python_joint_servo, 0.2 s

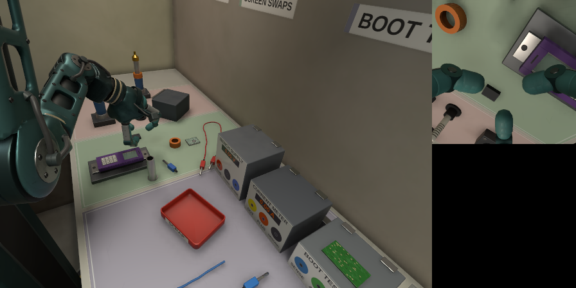R joints -73 -31 129 -47 -73 -99, 231 163 82, 20 21 -96, -98 2 -20, 41, tips 0 -30 137, 25 14 137, -25 14 137. Torso joints 814. Base. Camera 143 -403 468, 43 67 -61, 87 -49 7
arm.servo_j([-1.269, -0.535, 2.243, -0.823, -1.274, -1.725])
arm.gripper.move(0.041)
arm.move_thumb(0.000, -0.030, 0.137)
arm.move_index(0.025, 0.014, 0.137)
arm.move_middle(-0.025, 0.014, 0.137)
torso.move(0.814)
base.move(0.000, 0.000, 0.000)

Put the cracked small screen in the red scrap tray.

arm.servo_j([-1.010, -0.459, 2.160, -0.783, -1.059, -1.883])
arm.gripper.move(0.046)
arm.move_thumb(0.000, -0.031, 0.137)
arm.move_index(0.027, 0.016, 0.136)
arm.move_middle(-0.027, 0.016, 0.136)
